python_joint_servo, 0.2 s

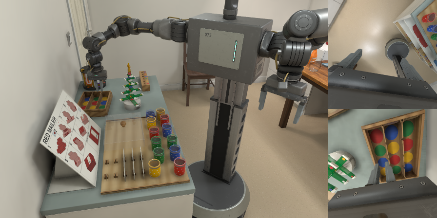R joints 92 87 -107 87 -74 1 50, 339 -675 131, 0 -1 -100, 63 -77 0, 16. L joints 140 50 -125 128 -76 27 150, 408 351 359, 0 0 -100, -19 -98 0, 110. Torso joints 841. Base. Camera 1196 443 801, -69 -50 -52, -58 81 -1
right.servo_j([1.598, 1.526, -1.871, 1.510, -1.299, 0.012, 0.872])
right.gripper.move(0.016)
left.servo_j([2.436, 0.881, -2.190, 2.230, -1.326, 0.464, 2.618])
left.gripper.move(0.110)
torso.move(0.841)
base.move(0.000, 0.000, 0.000)

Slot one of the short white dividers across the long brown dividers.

right.servo_j([1.593, 1.440, -1.863, 1.620, -1.306, -0.013, 1.048])
right.gripper.move(0.024)
left.servo_j([2.437, 0.882, -2.190, 2.232, -1.326, 0.464, 2.619])
